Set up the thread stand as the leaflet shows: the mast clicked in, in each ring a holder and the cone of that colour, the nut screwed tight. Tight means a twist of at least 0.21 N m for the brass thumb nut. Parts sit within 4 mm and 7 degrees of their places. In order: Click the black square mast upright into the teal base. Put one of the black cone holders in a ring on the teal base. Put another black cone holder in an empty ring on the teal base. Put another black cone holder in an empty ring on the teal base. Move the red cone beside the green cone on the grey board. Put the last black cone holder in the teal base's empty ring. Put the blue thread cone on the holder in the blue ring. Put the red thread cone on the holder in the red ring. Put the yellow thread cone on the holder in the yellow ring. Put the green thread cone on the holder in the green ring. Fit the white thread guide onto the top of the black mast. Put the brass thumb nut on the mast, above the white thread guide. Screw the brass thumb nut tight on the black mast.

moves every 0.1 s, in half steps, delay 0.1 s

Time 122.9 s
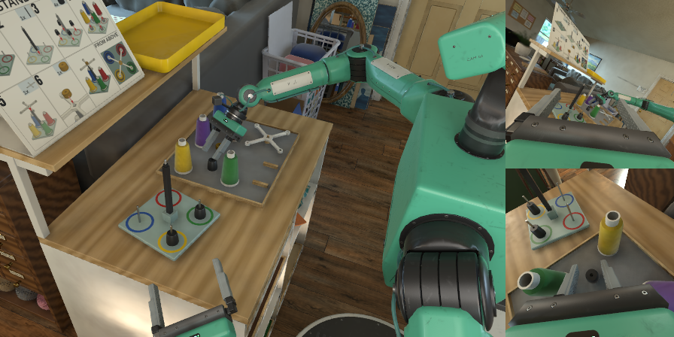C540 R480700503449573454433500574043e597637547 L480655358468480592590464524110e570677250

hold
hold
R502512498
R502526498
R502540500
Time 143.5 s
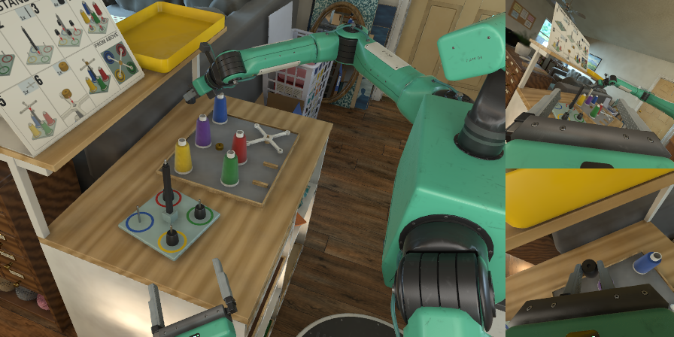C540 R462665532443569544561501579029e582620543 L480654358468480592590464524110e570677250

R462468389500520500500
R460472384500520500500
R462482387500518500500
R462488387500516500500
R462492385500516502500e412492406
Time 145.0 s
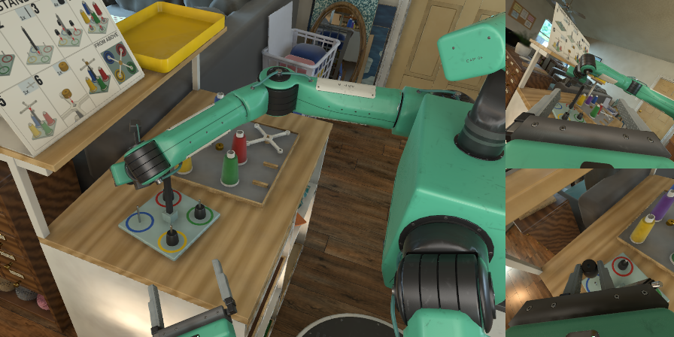C540 R436677445462569561585501552029e526625474 L480655358468480592590464524110e570677250

R513560487
R509538498500496500500
R506522499
R504508501
hold
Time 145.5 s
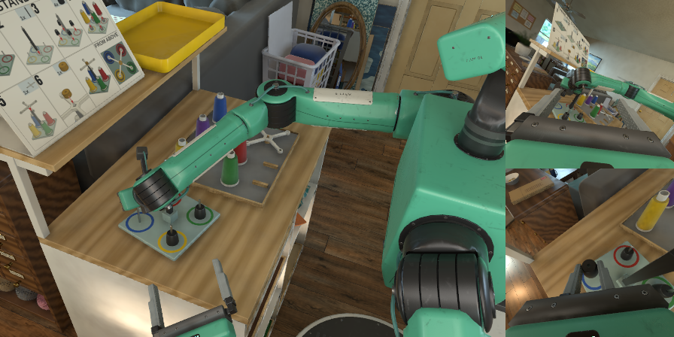C540 R438690442460569560584501555029e526633473 L480655358468480592590464524110e570677250

hold
hold
hold
R503498505
hold
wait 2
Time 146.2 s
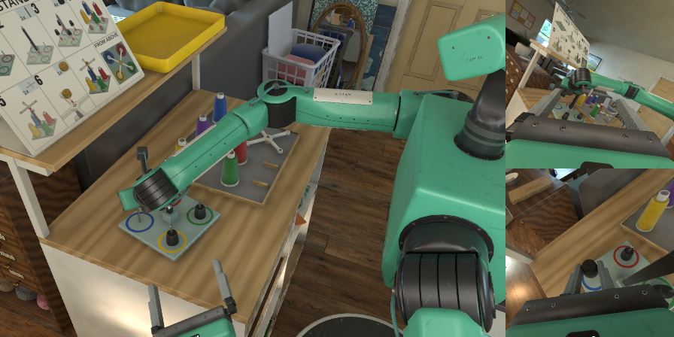C540 R438690442460569560584501555029e526633473 L480655358468480592590464524110e570677250

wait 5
R503504503
R503514503
R503522503
R504528501
R502538500
R502550500
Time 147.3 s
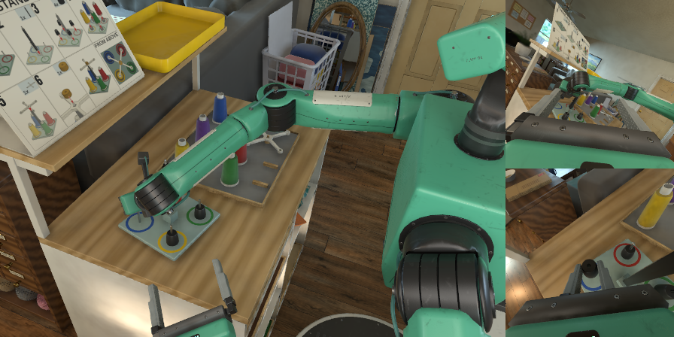C540 R438695443460569560584501555029e526636472 L480655358468480592590464524110e570677250

R504552501
R504548501
R504532501
R502518500
R502508500
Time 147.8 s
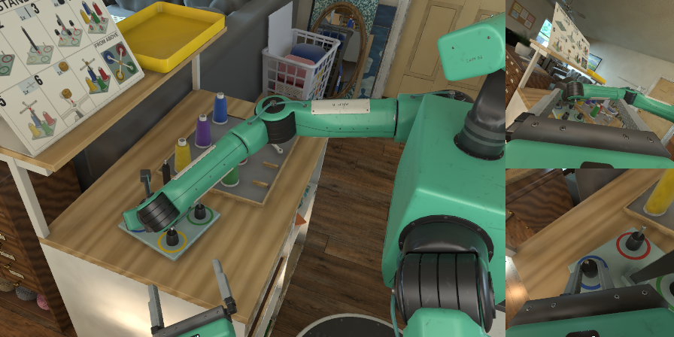C540 R438707443460569560584501555029e527643470 L480655358468480592590464524110e570677250

hold
hold
hold
R504496501500500500514
hold
hold
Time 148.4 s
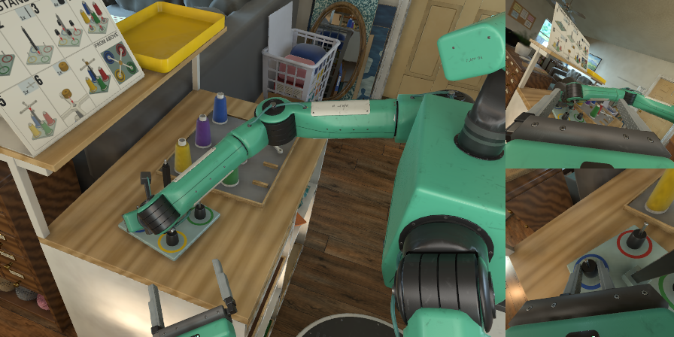C540 R438709443460569560584501555032e527644469 L480655358468480592590464524110e570677250

R502498502
hold
hold
hold
R512488492
R523476481
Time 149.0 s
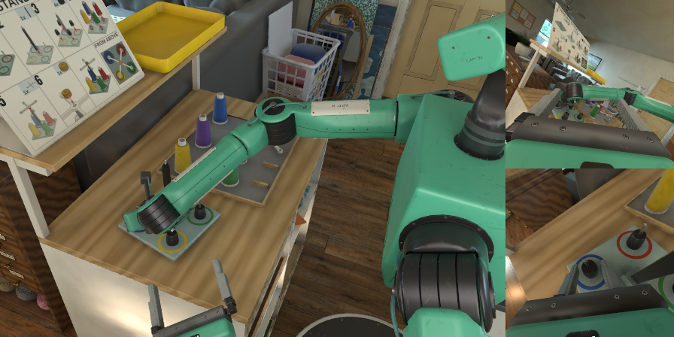C540 R438709443460569560584501555043e527644469 L480655358468480592590464524110e570677250

R538460468
R552446460
R570430461498498500500
R583424469498496500500
R585428495500494500500e507450549
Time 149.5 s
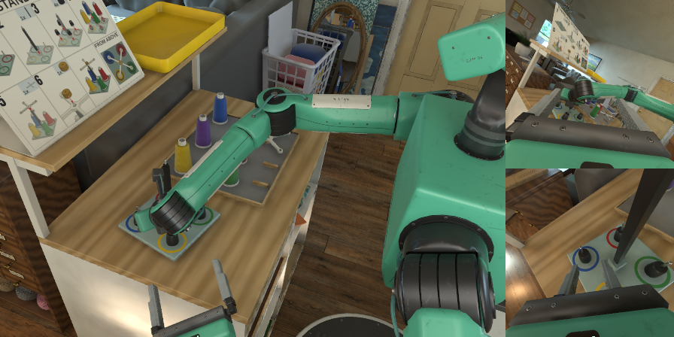C540 R449697434459570559583501556043e527638474 L480655358468480592590464524110e570677250

R579442524500494498500e515432563
R575454560498492498500e526438584
R571464586497490497500e543456608 Le498498502
R562474606497490495500e556470613
R553480619499488496525e571476621
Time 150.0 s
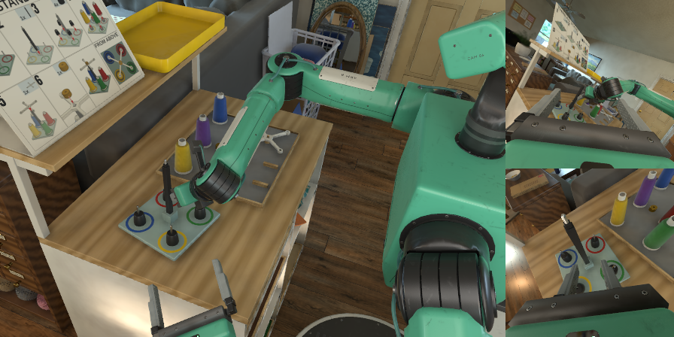C540 R470682442455571554578502562043e533623495 L480655358468480592590464524110e571677250

R542484624498488498500e582480617
R535486629498490498500e590478609
R529492627498490498500e596486600
R520490630498490498500
R516494629498490498500
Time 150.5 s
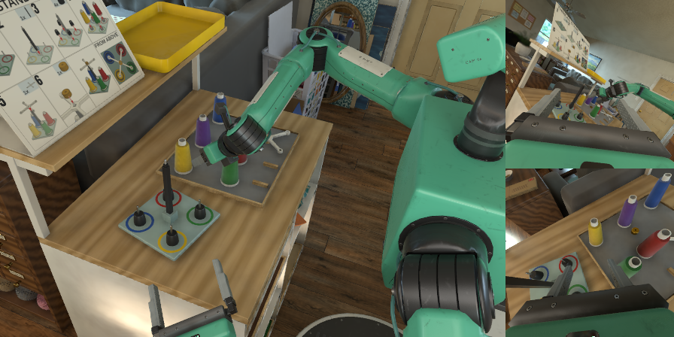C540 R481678476451572548571501571068e556617526 L480655358468480592590464524110e570677249

R514496630498490500500e603496568
R510496627498492500500
R506496626498492498500
R504498628498490498500e582502535
R502500630500490500500e579504530
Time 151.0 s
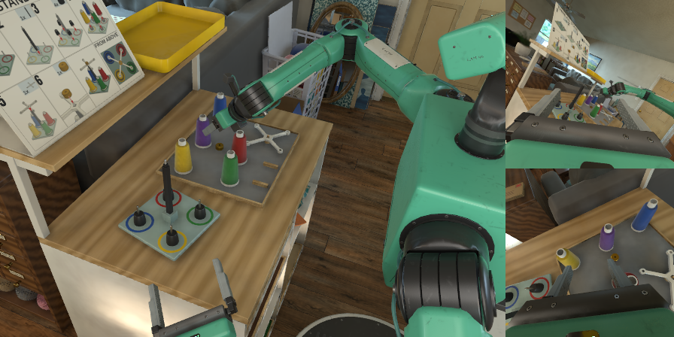C540 R484677511448574542564501577068e584617543 L480655358468480592590464524110e570677250

R500500629500492500500e568506524
R500502629498492500500e558508517
R498502629498490500500e544504512
R498504627500490500500e533502507
R497504622500492500500
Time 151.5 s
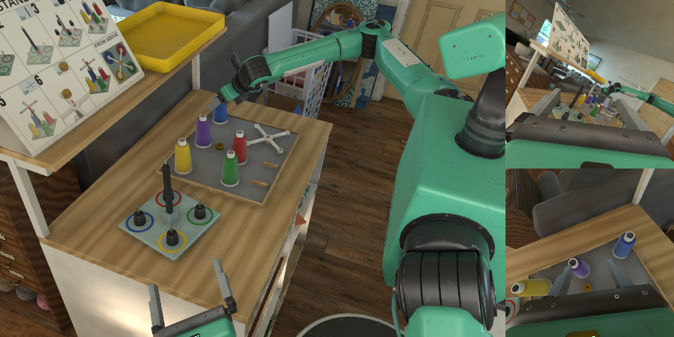C540 R483678547445575537557501582068e602618549 L480655358468480592590464524110e571677250

R499508615498492498500
R497508594
R499512569500496500500
R499512539
R500510516502498500500
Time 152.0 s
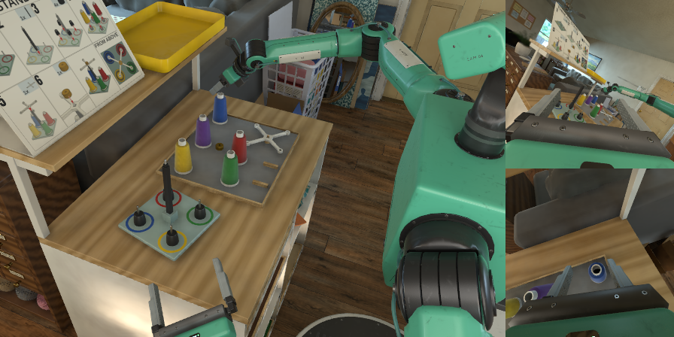C540 R483681575444577532551502586068e604620550 L480655359468480593590464524110e570677250

R501506504
hold
hold
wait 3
R501498496
hold
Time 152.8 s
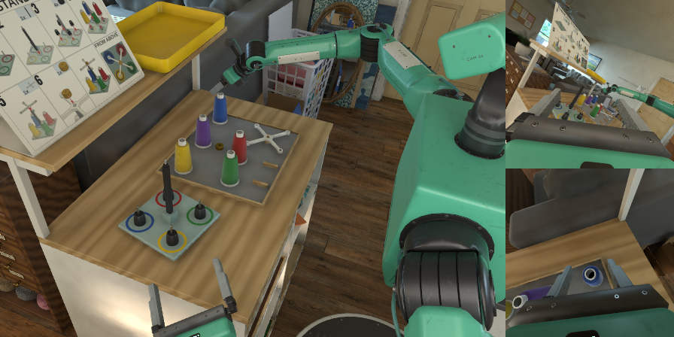C540 R483683578444576532551501586068e604621550 L480655358468480592590464524110e570677250

R501498496
hold
hold
R500514498
R500534498
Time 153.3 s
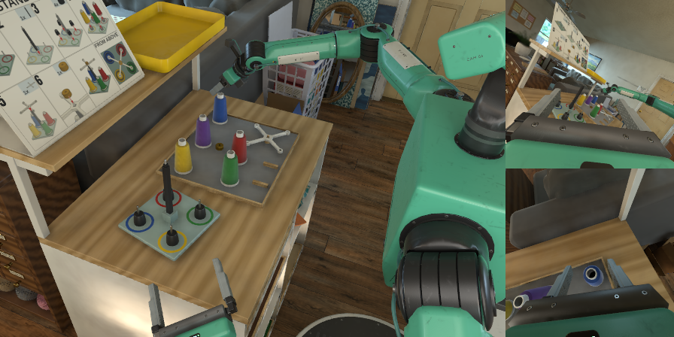C540 R482683577444576532551501586068e604621550 L480655358468480592590464524110e570677250

R500550500
R500554500e480516498
R500542500e484510496
R500526498
R503512497
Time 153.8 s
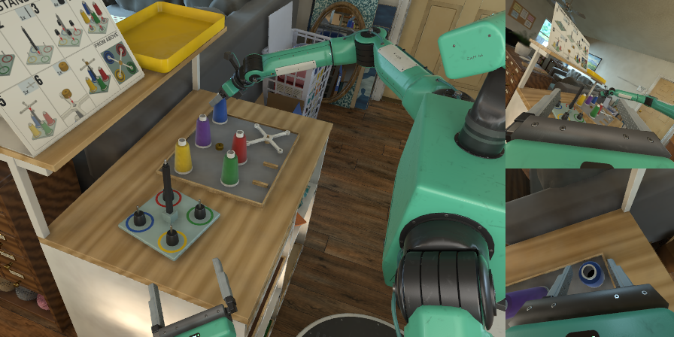C540 R482695577444576532551501586068e601625549 L480655359468480593590464524110e570677250

hold
hold
R502498500500500500473
hold
hold
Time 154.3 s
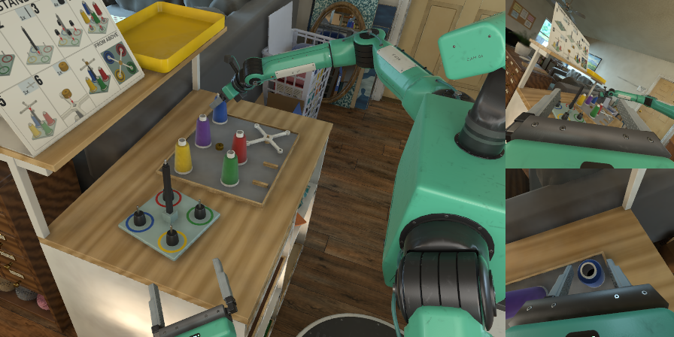C540 R482697577444576532551501586053e600625549 L480655358468480592590464524110e570677250

hold
hold
R500496498500500500496
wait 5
R502496500
hold
hold
hold
R503482497500500500504
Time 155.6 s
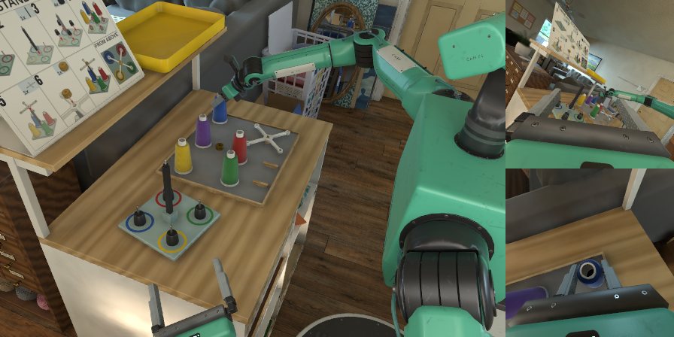C540 R482697577444576532551501586044e600625549 L480655358468480593590464524110e570677250

R502464492
R496438474500504500500
R490416453500508500500
R485402431500512500500e487460495
R482404418500514500500e473460492
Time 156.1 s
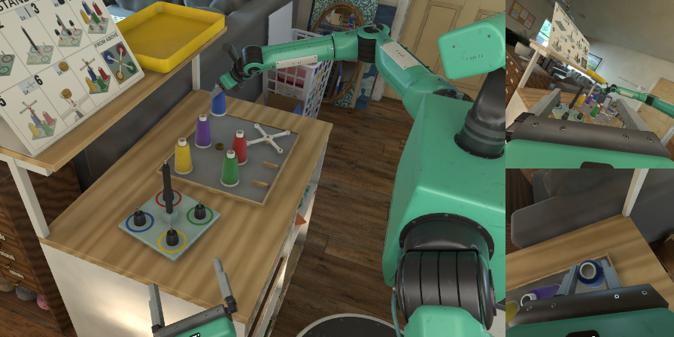C540 R480682570445576534554501584044e602621549 L480655359468480593590464524110e570677250

R478408409500514500500e462462487
R476418404500514500500e453464483
R472428397500516500500e440464476
R467436390500516500500e431464470
R466452388500514498500e421466462
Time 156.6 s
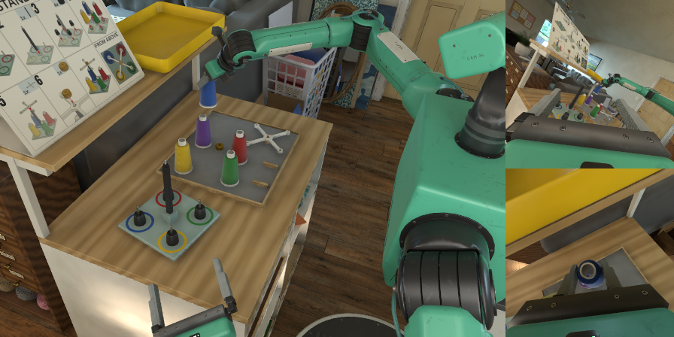C540 R473660544451576542566501575044e592610545 L480655358468480592590464524110e570677250

R463460383500514500500e414468454
R459470380500514500500e406474444
R457480380500514500500e402480435
R455490381500514500500e405486429
R455496381500514500500e405492421
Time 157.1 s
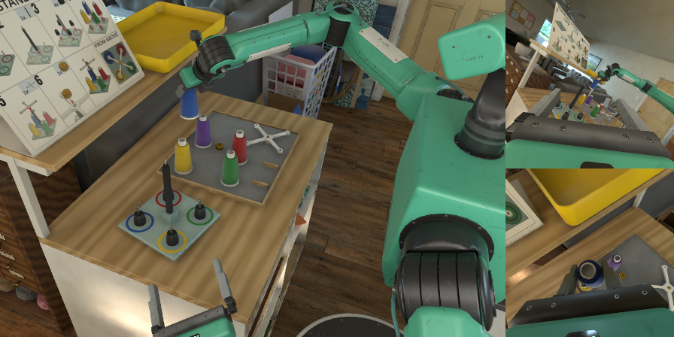C540 R461652512457577548575501566044e568602532 L480655358468480592590464524110e570677250

R455504379500512500500e407498413
R455512381500512502500e412506408
R457520384500512502500e416512401
R460528386500512500500
R462536387500512500500
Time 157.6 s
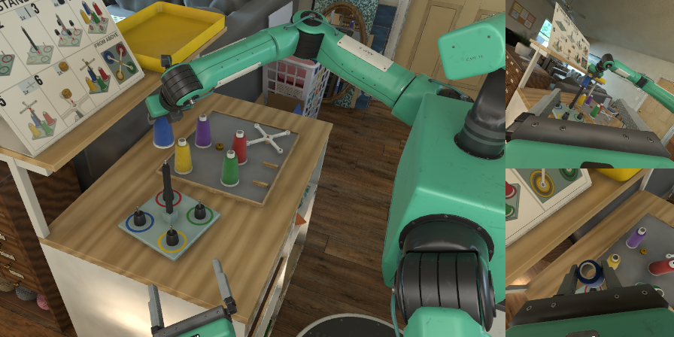C540 R448656479464577553583501556044e544602508 L480655358468480592590464524110e571677250

R463544389500510502500
R468552396500510502500
R475556404500510502500
R482550426500506502500
R489542450500504500500
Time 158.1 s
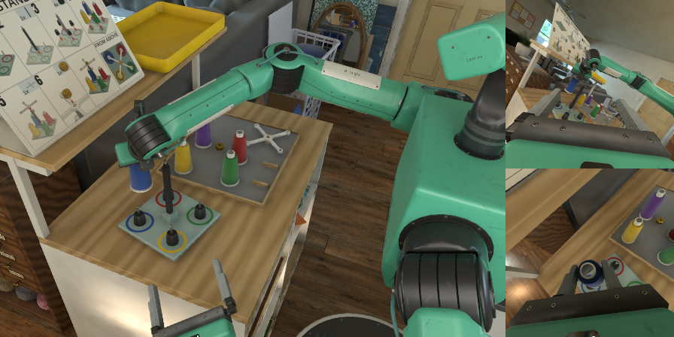C540 R438670450469577556588501547044e528612479 L480655358468480592590464524110e570677250

R496530474
R500518490
R502508500
R502500500
hold
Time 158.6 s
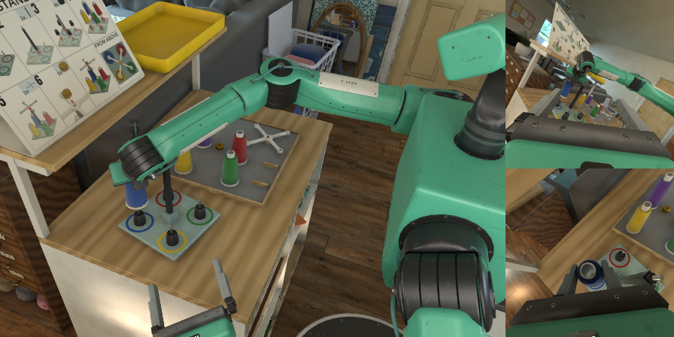C540 R437677445470577557589501546044e525618471 L480655358468480592590464524110e570677250

hold
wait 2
R503498503
R503498505
hold
hold
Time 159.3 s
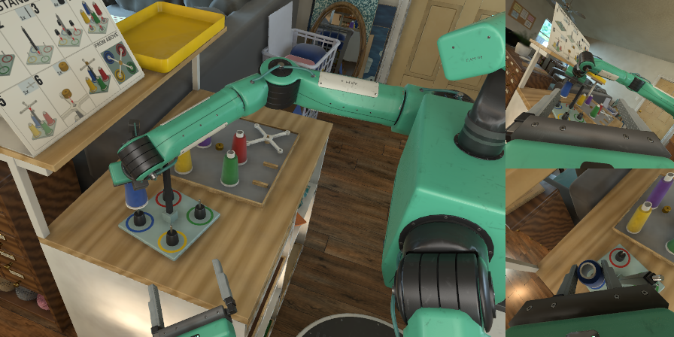C540 R437677445470577557589501546044e525618471 L480655358468480592590464524110e570677250

hold
R504506501
R504516499502500502500
R502522498
R502528498
R504538501
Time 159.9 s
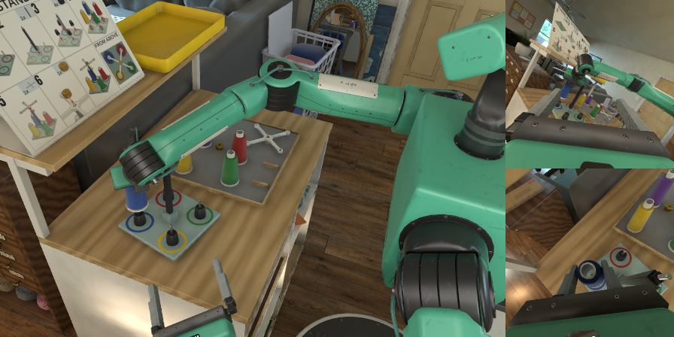C540 R437680445470576557589501546044e525620471 L480655358468480592590464524110e570677250

R504548501
R502550500
R502548500
R504536501
R503520503
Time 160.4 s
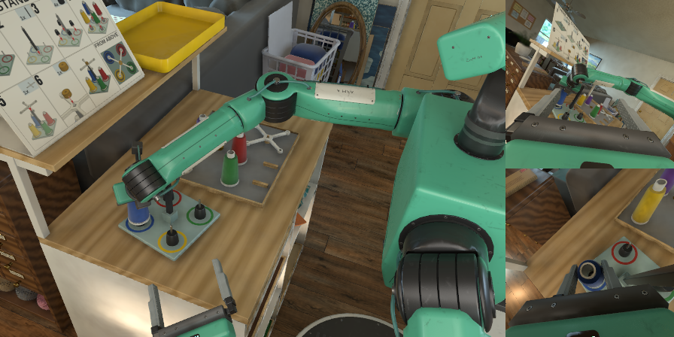C540 R437693445470576557589501546044e525627469 L480655358468480592590464524110e570677250

R503506503
hold
hold
R502498500500500500520
hold
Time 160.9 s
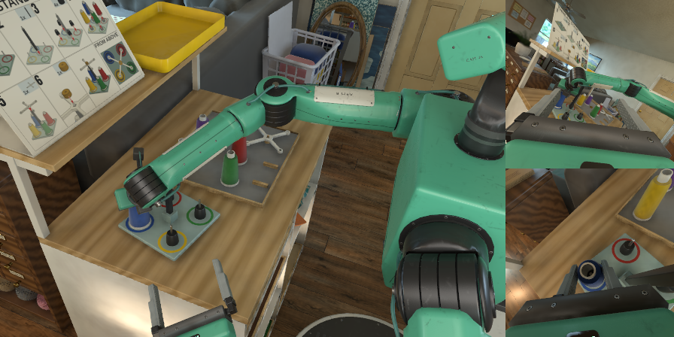C540 R437696445470576557589501546044e525629469 L480655358468480592590464524110e570677250

hold
hold
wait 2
R499482504
R494464507
R490442510
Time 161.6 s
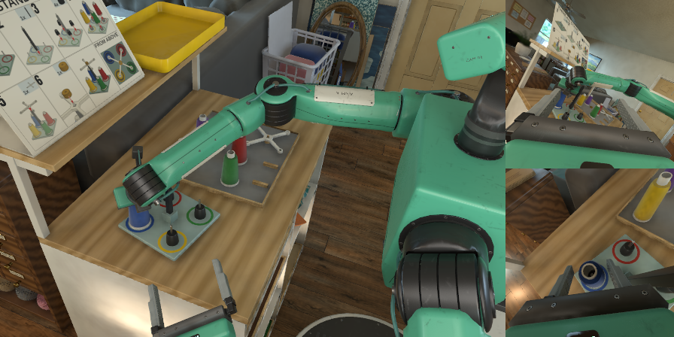C540 R436694445470576557589501546064e525628468 L480655358468480592590464524110e570677250

R486420515
R490400524500496500500
R500394535500492500500
R519408545500486500500
R539434554500482500500
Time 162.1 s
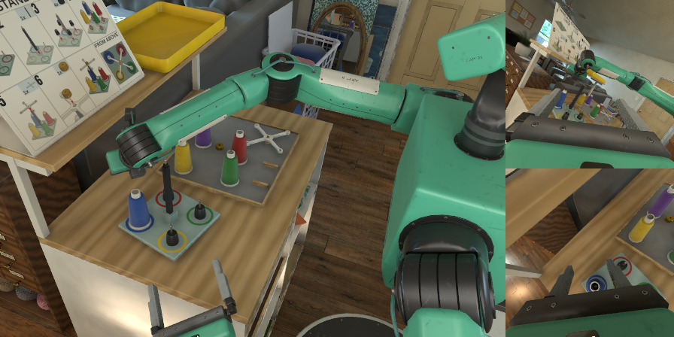C540 R434670451467576556587501549064e526616474 L480655358468480592590464524110e570677250

R561458567500480500500
R577480577500476500504e562464625
R587496585500472500500
R593508589500472498500
R592518591500472498500
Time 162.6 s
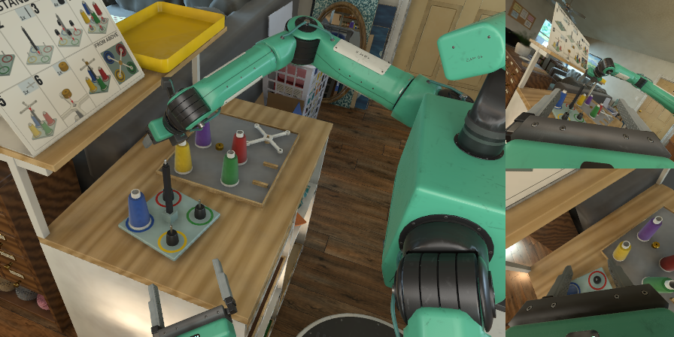C540 R453663471455575547573501568068e541605505 L480655358468480592590464524110e570677250

R592524591498474498500
R593528589498474498500e612508601
R593530589500474500500
R593530589500474500500
R592534591500474498500
